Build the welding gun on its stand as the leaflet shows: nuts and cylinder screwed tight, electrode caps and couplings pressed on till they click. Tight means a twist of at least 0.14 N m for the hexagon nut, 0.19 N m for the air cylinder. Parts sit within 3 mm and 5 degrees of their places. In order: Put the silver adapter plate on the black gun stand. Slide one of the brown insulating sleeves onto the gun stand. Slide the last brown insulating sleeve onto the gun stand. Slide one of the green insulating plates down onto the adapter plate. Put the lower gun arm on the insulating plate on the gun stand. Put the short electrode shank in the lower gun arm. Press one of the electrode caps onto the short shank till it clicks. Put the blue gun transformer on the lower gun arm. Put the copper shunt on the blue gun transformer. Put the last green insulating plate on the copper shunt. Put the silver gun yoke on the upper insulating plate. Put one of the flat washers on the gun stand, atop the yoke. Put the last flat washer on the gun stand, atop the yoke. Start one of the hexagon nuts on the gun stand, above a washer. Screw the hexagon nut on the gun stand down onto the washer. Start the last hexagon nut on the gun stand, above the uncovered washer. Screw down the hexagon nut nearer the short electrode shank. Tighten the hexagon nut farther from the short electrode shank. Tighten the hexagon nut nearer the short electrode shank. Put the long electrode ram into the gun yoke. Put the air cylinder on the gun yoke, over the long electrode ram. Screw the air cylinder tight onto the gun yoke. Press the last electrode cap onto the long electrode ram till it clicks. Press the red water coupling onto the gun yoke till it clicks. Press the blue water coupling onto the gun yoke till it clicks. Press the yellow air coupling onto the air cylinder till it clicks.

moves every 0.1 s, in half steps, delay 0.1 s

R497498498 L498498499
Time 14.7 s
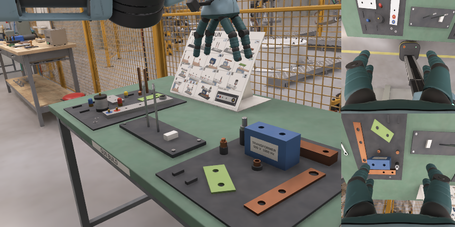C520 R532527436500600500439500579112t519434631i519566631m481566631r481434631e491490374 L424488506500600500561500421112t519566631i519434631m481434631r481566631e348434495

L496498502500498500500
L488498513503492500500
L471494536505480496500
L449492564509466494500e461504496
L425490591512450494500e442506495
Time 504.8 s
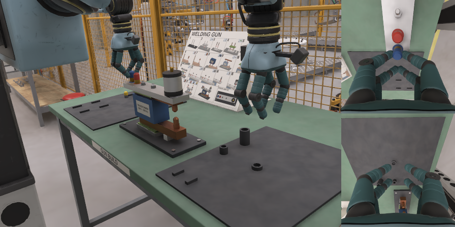C520 R547551402500600501418500443026t519479631i519521631m481521631r481479631e509483337 L465549507500600500418500443012t519513630i519485631m481495627r481505627e405489556

L496502499
L496494499
L497492500
L497492500
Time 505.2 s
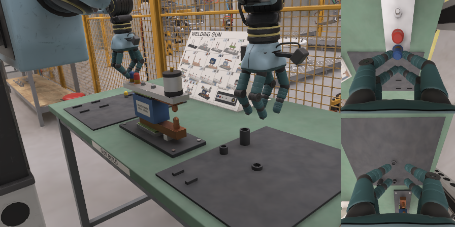C520 R547551402500600501418500443026t519479631i519521631m481521631r481479631e509483337 L465549507500600500418500443012t519513630i519485631m481495627r481505627e405489556

hold
hold
hold
hold
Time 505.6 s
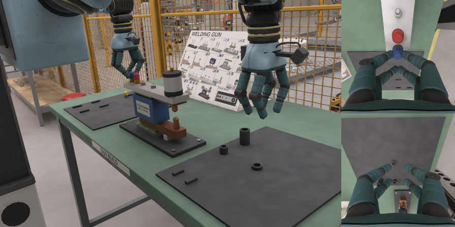C520 R547551402500600501418500443026t519479631i519521631m481521631r481479631e509483337 L465548507499600500418500443012t519513630i519485631m481495627r481505627e406489556

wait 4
L496500499
L496504499
L496508499
L496508499
L496508499
hold
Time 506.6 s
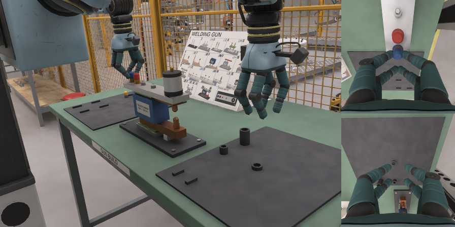C520 R547551402500600501418500443026t519479631i519521631m481521631r481479631e509483337 L465549507500600500418500443012t519513630i519485631m481495627r481505627e406489555

L497502500
L497498500t500486494i500525488m500516491r500484491
L497496500t500495498i500509497m500505497r500494497
Lt500501500i500499500m500499500r500501500
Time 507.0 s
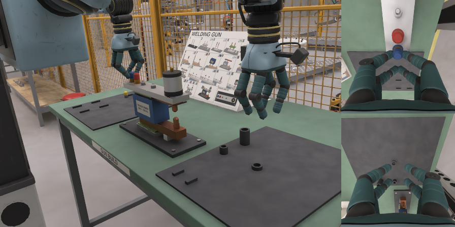C520 R547551402500600501418500443026t519479631i519521631m481521631r481479631e509483337 L465549507500600500418500443013t519513630i519485631m481495627r481505627e405489556

Lt500503500i500497500m500497500r500503500
Lt500504500i500495500m500496500r500505500
Lt500509500i500492500m500488502r500512502
Lt500507501m500487503r500513503
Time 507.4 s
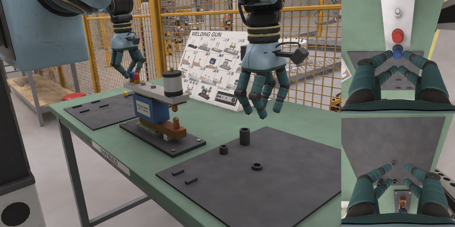C520 R547551402500600501418500443026t519479631i519521631m481521631r481479631e509483337 L465548507500600500418500443020t519517630i519481631m481491628r481509628e406489556

Li500497500m500488503r500512503
hold
Lm500496501r500504501
L496498499
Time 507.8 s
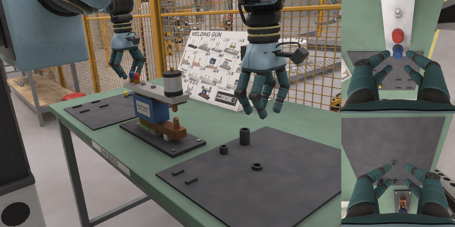C520 R547551402500600501418500443026t519479631i519521631m481521631r481479631e509483337 L465548507500600500418500443031t519524631i519476631m481478631r481522631e406489556

L496492499m500498500r500502500
L497482500
L497466500
L498454499
L498462499
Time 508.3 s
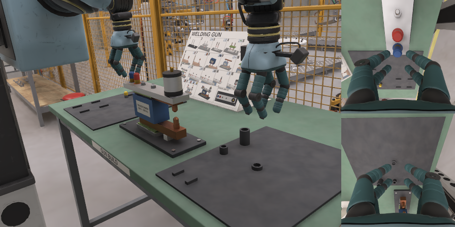C520 R547551402500600500418500443026t519479631i519521631m481521631r481479631e509483337 L464546507500600500418500443031t519524631i519476631m481477631r481523631e405488556

hold
L497492500
hold
L497498500
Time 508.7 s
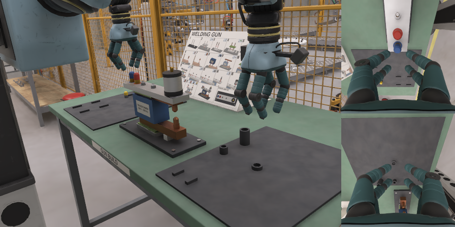C520 R547551402500600501418500443026t519479631i519521631m481521631r481479631e509483337 L465541507500600500418500443031t519524631i519476631m481476631r481524631e406486556

hold
L495492507500496500500
L493480517500488500500
L485488546500468500500r500499500
L473516586500442500500
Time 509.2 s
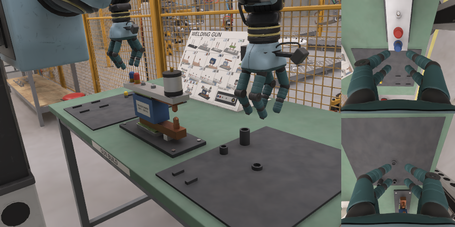C520 R547551402500600501418500443026t519479631i519521631m481521631r481479631e509483337 L464540508500600500419500441031t519524631i519476631m481476631r481524631e405486556

L463546621500420500500
L458562639501408498500
L454568644501404498500
L456570645503402500500
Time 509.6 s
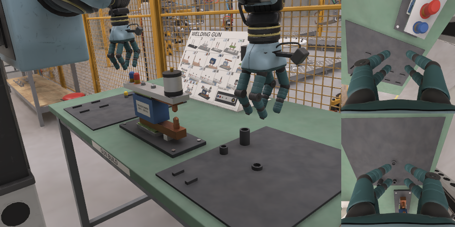C520 R547551402500600501418500443026t519479631i519521631m481521631r481479631e509483337 L460545525500600499449499414031t519524631i519476631m481476631r481523631e389487555

L456572645502402501500
L456570645502402501500
L456570645503402500500
L456570645503402500500
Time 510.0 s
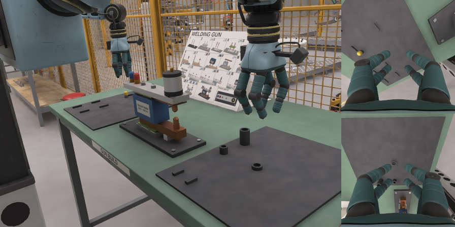C520 R547551403500600501418500443026t519479631i519521631m481521631r481479631e509483337 L453557550500600499503499400031t519524631i519476631m481476631r481523631e378488553

L456572645503402500500e502502501
L457572644503402500500e517508504
L464570624504418501500
L474568585504442501500
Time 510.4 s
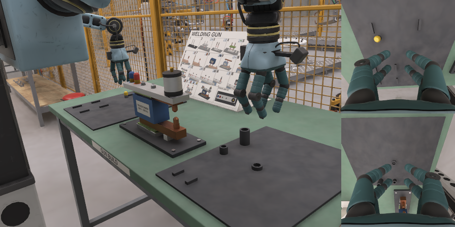C520 R547551403500600501418500443026t519479631i519521631m481521631r481479631e509483337 L446569574500600498557499418031t519524631i519476631m481476631r481523631e377489552

L485556546504468501500
hold
hold
hold
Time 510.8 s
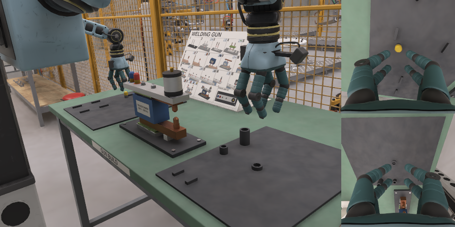C520 R547551403500600500418500443026t519479631i519521631m481521631r481479631e509483337 L443579586499600499577500436031t519524631i519476631m481476631r481523631e381492553

hold
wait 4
L501500498
hold
hold
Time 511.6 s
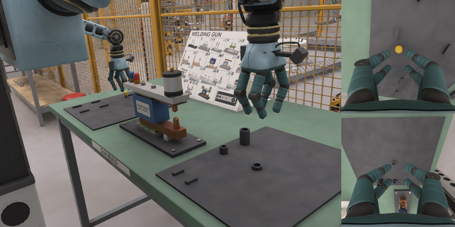C520 R547551403500600500418500443026t519479631i519521631m481521631r481479631e509483337 L443579586499600500577501436031t519524631i519476631m481476631r481523631e381492553

L500498497
hold
hold
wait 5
L497514498500500497500
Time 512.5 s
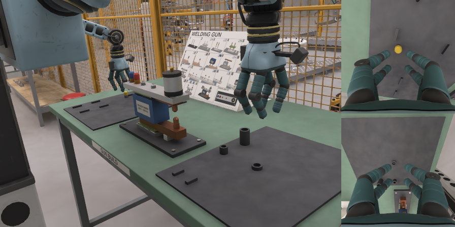C520 R547551403500600500418500443026t519479631i519521631m481521631r481479631e509483337 L443579585499600500577501436031t519524631i519476631m481476631r481523631e381492553

L497528498
L497536498
L497534498
L498524499
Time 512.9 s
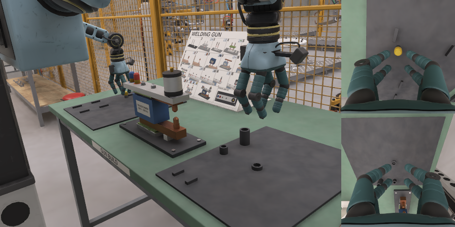C520 R547551403500600500418500443026t519479631i519521631m481521631r481479631e509483337 L443584585500600500577500436031t519524631i519476631m481476631r481523631e382493553

L498518499
hold
hold
hold
